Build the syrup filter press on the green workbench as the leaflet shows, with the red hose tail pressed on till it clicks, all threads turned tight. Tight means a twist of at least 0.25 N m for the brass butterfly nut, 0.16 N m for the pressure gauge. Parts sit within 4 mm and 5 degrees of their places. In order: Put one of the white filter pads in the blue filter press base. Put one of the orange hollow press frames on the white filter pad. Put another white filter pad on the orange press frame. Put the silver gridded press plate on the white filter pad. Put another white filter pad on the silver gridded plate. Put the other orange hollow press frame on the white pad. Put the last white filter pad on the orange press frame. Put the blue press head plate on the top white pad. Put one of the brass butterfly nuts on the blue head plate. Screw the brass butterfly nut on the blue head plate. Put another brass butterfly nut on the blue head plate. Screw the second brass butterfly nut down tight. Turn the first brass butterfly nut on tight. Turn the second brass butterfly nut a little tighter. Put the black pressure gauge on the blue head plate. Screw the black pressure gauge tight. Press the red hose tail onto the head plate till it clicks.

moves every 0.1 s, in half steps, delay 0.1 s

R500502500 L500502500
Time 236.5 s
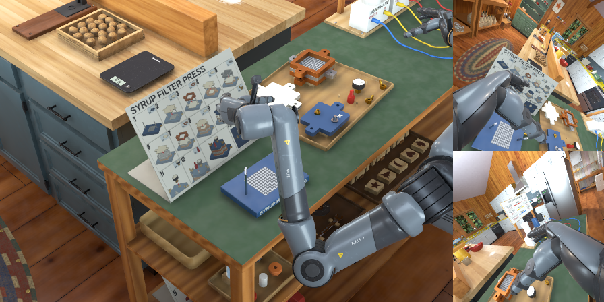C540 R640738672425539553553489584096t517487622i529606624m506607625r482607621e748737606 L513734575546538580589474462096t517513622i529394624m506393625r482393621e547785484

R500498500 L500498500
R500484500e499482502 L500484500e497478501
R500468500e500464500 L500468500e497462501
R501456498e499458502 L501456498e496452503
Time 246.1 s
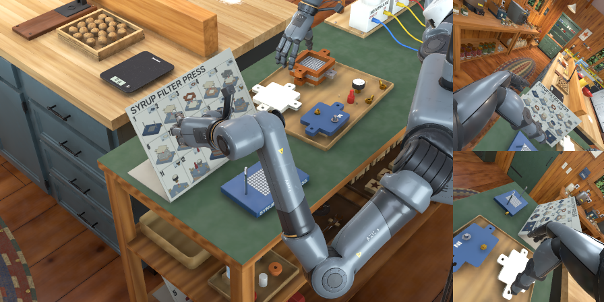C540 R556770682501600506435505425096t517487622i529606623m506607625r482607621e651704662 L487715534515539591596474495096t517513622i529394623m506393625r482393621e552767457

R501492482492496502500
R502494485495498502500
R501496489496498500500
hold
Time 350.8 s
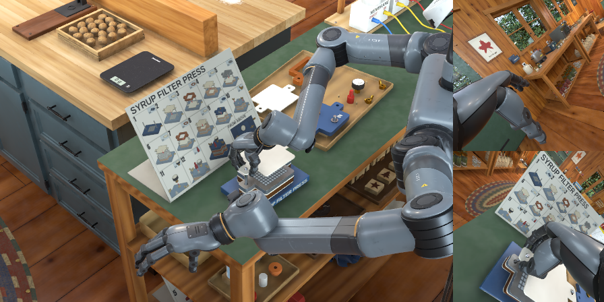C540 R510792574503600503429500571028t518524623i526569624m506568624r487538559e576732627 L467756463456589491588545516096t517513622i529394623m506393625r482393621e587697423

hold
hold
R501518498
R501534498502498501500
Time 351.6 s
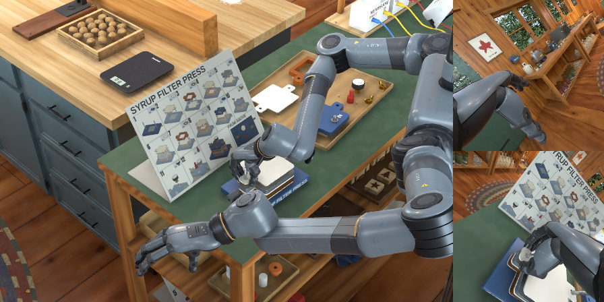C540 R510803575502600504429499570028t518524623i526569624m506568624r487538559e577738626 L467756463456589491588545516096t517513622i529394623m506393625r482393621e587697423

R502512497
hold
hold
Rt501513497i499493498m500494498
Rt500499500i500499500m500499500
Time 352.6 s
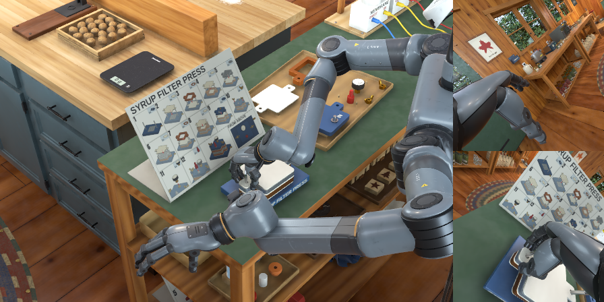C540 R510804575502600504429499570034t517521624i526572624m506571625r487538559e577739626 L467756463456589491588545516096t517513622i529394623m506393625r482393621e587697423

Rt500488500i501513500m500513500r500501504
Rt500488500i501512500m500513500r500501505
Rm500508500r500501504
Rr500501503
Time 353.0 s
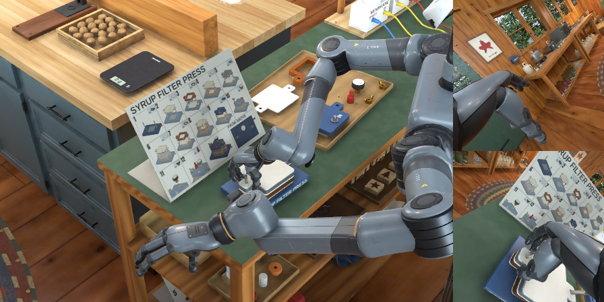C540 R510804575502600504429499570058t517510624i527585625m506584625r487539564e577739626 L467756463456589491588545516096t517513622i529394623m506393625r482393621e587697423

R500502496r500501502
hold
hold
R500492496
R501472498r500500501e509478525
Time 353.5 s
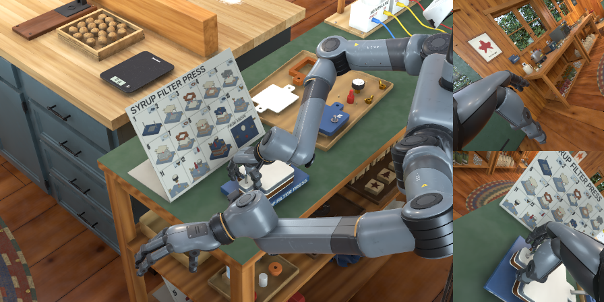C540 R510804574502600504429499570062t517507624i527586625m506586625r487540566e577738626 L467756463456589491588545516096t517513622i529394623m506393625r482393621e587697423

R501450498e508468527
R500428496e510466528
R502418501500502500500e512460532
R506416510501506503500
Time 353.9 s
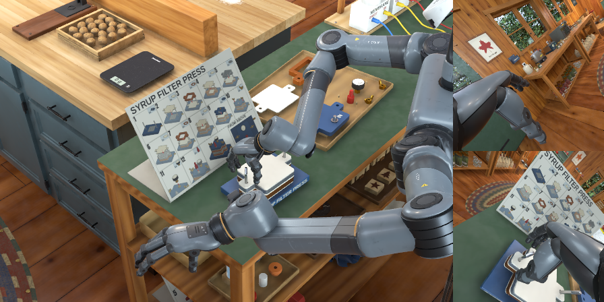C540 R510791575502600504429499570062t517507624i527586625m506586625r487540567e576731628 L467755463456589491588545516096t517513622i529394623m506393625r482393621e587697423

R517436532500510512500
R527470558500518521500
R534494578500524525500
R539506586499526527500e579502585
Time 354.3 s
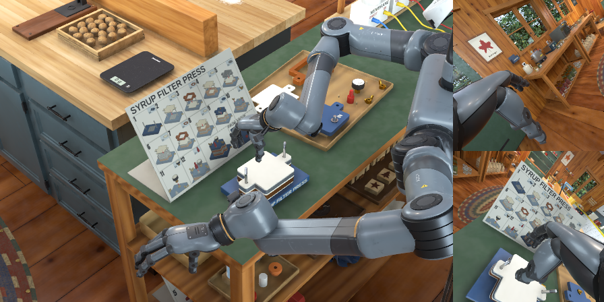C540 R514779585491599504437491577062t517507624i527586625m506586625r487540567e584729639 L467756462456589492588545516096t517513622i529394623m506393625r482393621e587697423

R539510586499526527500
R540510584502528526500
R539510586503528524500
R539514590502528522500e588496556
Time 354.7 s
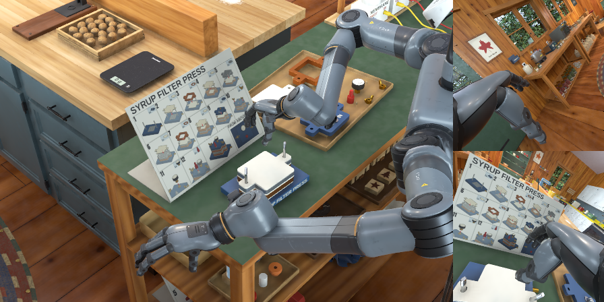C540 R523781608469595508460480589062t517507624i527586625m506586625r487540567e598731652 L467756463456589492588545516096t517513622i529394623m506393625r482393621e587697423

R540516593503530520500e586492548
R540516593504530518500e583494539
R539518595503530515500e582492534
R539520595500530512500e578484529
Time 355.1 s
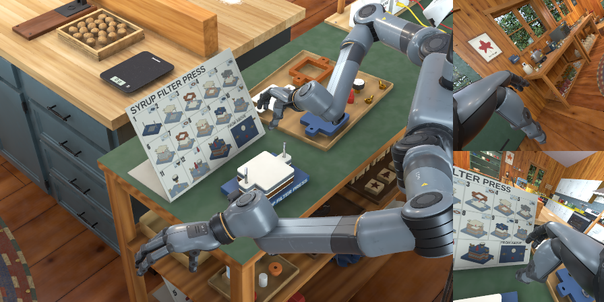C540 R530783627459590516481475595062t517507624i527586625m506586625r487540567e613730660 L467755463456589491588545516096t517513622i529394623m506393625r482393621e586697423

R539520595501530507500e572482524
R538520592500530504500e565482518
R537520594497530501500e557480513
R536522596495530497500e551480510
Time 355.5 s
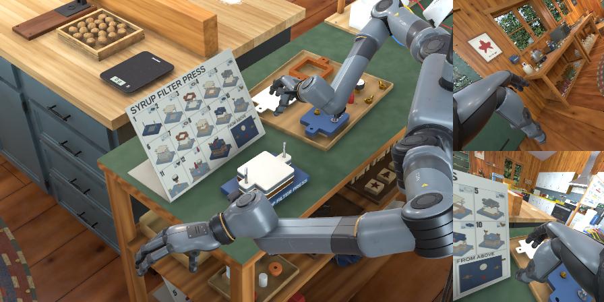C540 R538788650459588524505475597062t517507624i527586625m506586625r487540567e626727664 L467755463456589491588545516096t517513622i529394623m506393625r482393621e587697423

R537522594494530494500e546480507
R536522596490530492500e536480506
R536522596487530490500
R536524596486530488500
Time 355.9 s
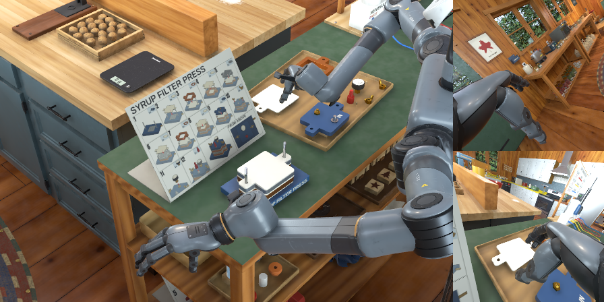C540 R546793672469591526526481595062t517507624i527586625m506586625r487540567e634723665 L467756463456589491588545516096t517513622i529394623m506393625r482393621e587697423

R534524595484528487500
R535522593482528488500
R535522590480528487500e489500499
R533524589479526484500
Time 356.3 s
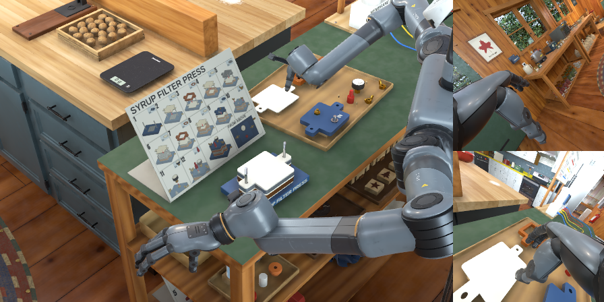C540 R555799697486598517547492588062t517507624i527586625m506586625r487540567e636721665 L467755463456589491588545516096t517513622i529394623m506393625r482393621e587697423

R530522585478526486500
R528520577480524487500
R523516561485520490500
R518510542490514492500
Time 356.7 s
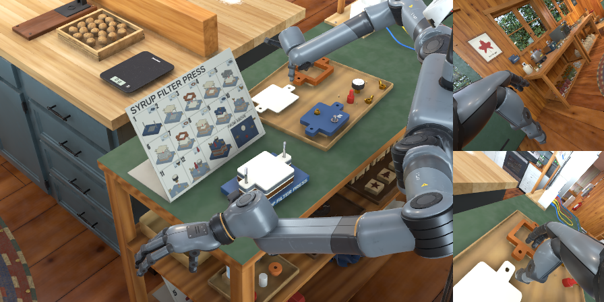C540 R560803713497600504560498580062t517507624i527586625m506586625r487540567e631724665 L467756463456589491588545516096t517513622i529394623m506393625r482393621e587697423

R512506520494508494500
hold
hold
hold
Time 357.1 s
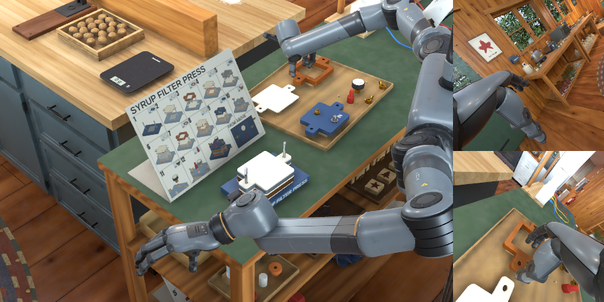C540 R562805717500600500565500576062t517507624i527586625m506586625r487540567e628725664 L467756463456589491588545516096t517513622i529394623m506393625r482393621e587697423

hold
hold
R506500497
R506498497
R505498496
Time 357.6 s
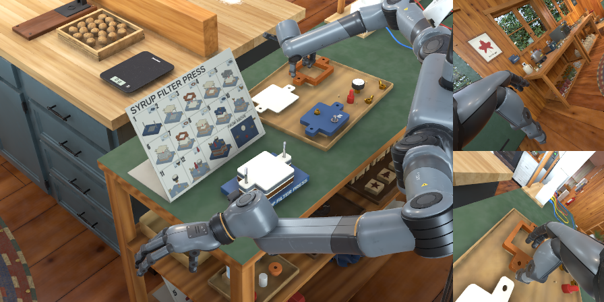C540 R562805718501600500564499576062t517507624i527586625m506586625r487540567e629725664 L467756463456589491588545516096t517513622i529394623m506393625r482393621e587697423

hold
hold
R503510495
R504522493499500502500
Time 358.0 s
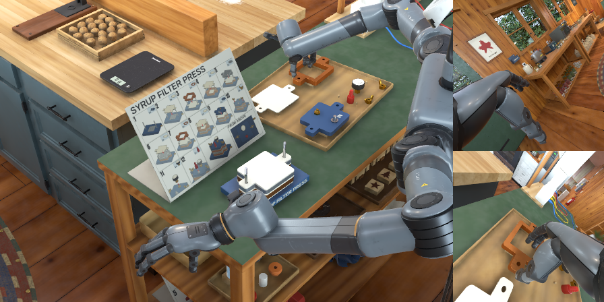C540 R562805718501600500564499576062t517507624i527586625m506586625r487540567e629725664 L467756463456589491588545516096t517513622i529394623m506393625r482393621e587697423

R504532493
R504536493
R504532493
R503522495500500500500
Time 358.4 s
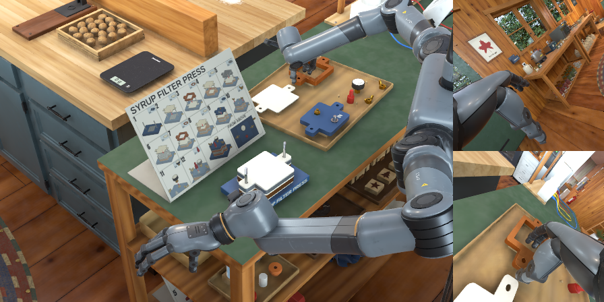C540 R562813717500600500565500576062t517507624i527586625m506586625r487540567e628729664 L467756463456589491588545516096t517513622i529394623m506393625r482393621e587697423

R503510495
hold
R503500495
Rt499500500
Rt499503500i500497500m500497500
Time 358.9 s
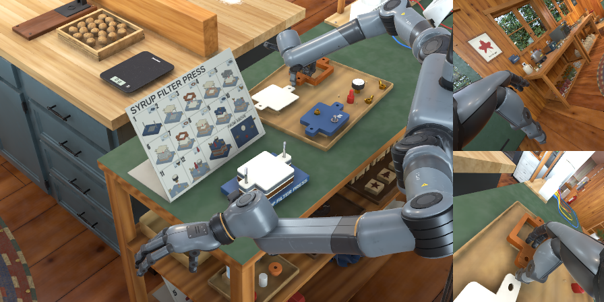C540 R562814717500600500565500576062t517507624i527586625m506586625r487540567e627730664 L467756463456589491588545516096t517513622i529394623m506393625r482393621e587697423

Rt500509500i499491500m500492500
Rt500512500i499488500m500488500
Rt500511500i499488500m500488500
Rt500498500i499489500m500488500
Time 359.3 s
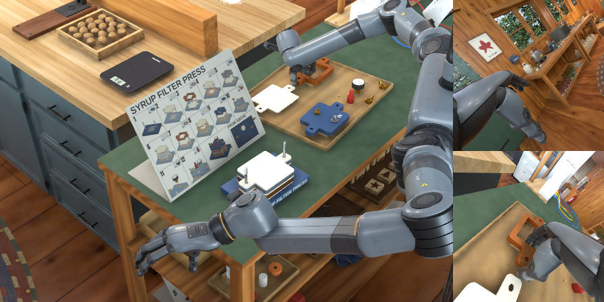C540 R562814717500600500564500576047t517514624i526577625m506577625r487540567e627730664 L467756463456589491588545516096t517513622i529394623m506393625r482393621e587697423

Rt501514498i500494499m500494498r500501498
Rt503533492i499488497m500488495r500500497
R499500493t505548484i499484495m500485492
Rt505545485i499482495m500483493r500500497
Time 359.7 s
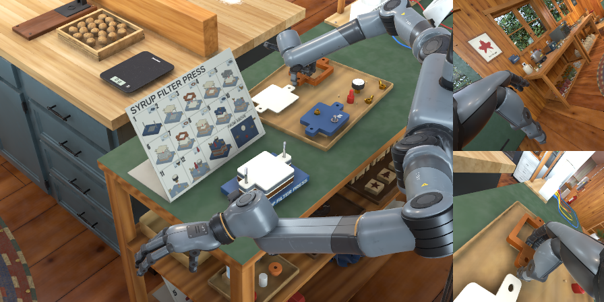C540 R562814717500600500564500576044t516515623i526576625m506576625r487540564e627730664 L467756463456589491588545516096t517513622i529394623m506393625r482393621e587697423

Rt505545484i498477494m500478492r500500497
R506498497t505543485i498476494m500477492r500500497
Rr500500497
Rr500500497
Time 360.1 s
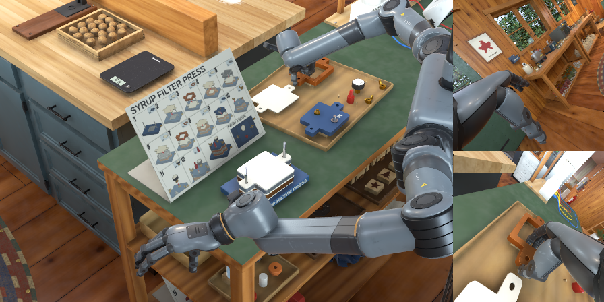C540 R562814717500600500565500576043t516516623i526576625m506576624r487540561e627730664 L467756463456589491588545516096t517513622i529394623m506393625r482393621e587697423

hold
Rt505544484r500501498
R503498495
R503496495
Rr500501499
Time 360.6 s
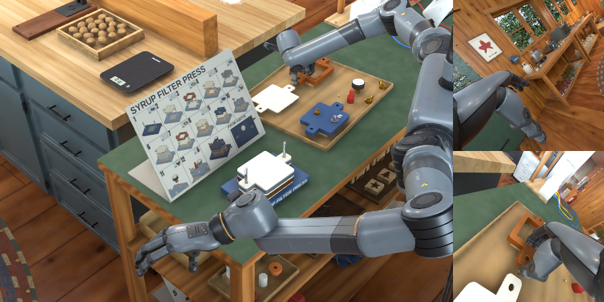C540 R562814717500600500565500576043t516516623i526576625m506576624r487542557e627730664 L467755463456589491588545516096t517513622i529394623m506393625r482393621e587697423

hold
hold
Rt507544485r500496502
R501498494
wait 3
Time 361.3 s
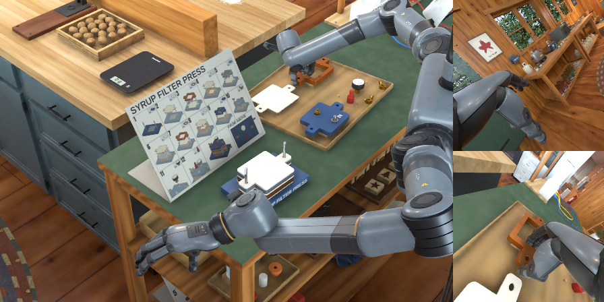C540 R562814717500600500564500576043t517516624i526576625m506576624r487538559e627730664 L467755463456589491588545516096t517513622i529394623m506393625r482393621e587697423

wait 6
R503496495e472508493
Re472508493
hold
R506496494
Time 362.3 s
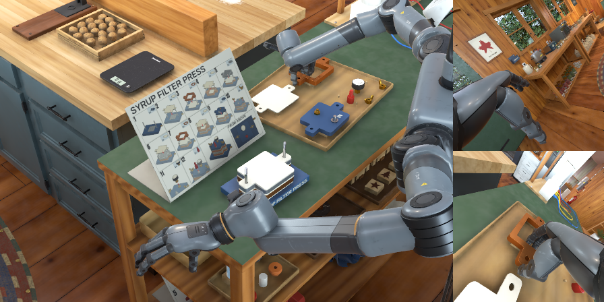C540 R562814717500600500564500576043t517516624i526576625m506576624r487538559e627728664 L467756463456589491588545516096t517513622i529394623m506393625r482393621e586697423

hold
R505494496
R503478495
R501456494
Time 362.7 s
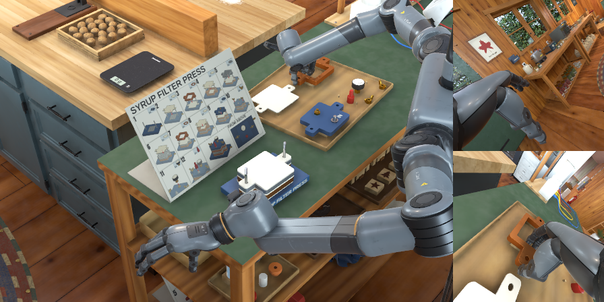C540 R562811717499600499564501576043t517516624i526576625m506576625r487538559e627727664 L467756463456589491588545516096t517513622i529394623m506393625r482393621e586697423

R501432487501494498500
R496414475501486498500
R488412459503476499500
R483424445501468498500
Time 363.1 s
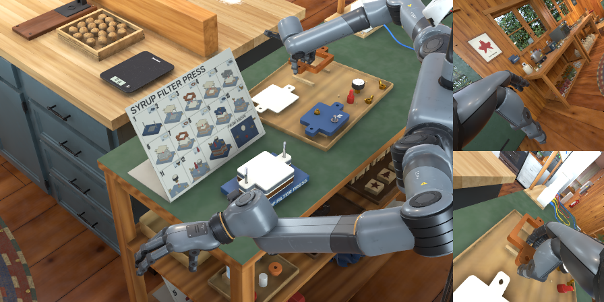C540 R561797713500600500556501583043t517516624i526576625m506576625r487538559e634720665 L467755463456589491588545516096t517513622i529394623m506393625r482393621e586697423

R479432438500464500500
R479436438500462500500
R479438438501462498500
R481436439501462498500
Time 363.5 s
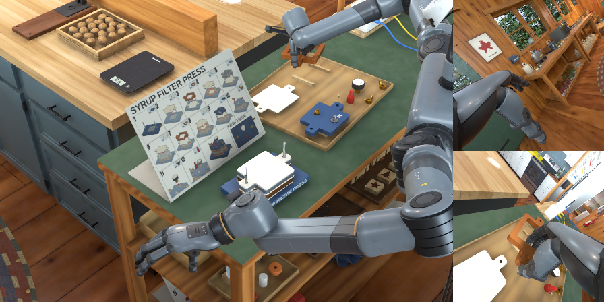C540 R556782700500600499530501595043t517516624i526576625m506576625r487538559e640713665 L467756463456589491588545516096t517513622i529394623m506393625r482393621e586697423

R483440440500464500500
R481444439502464501500
R482450437503462499500
R482450437500462500500
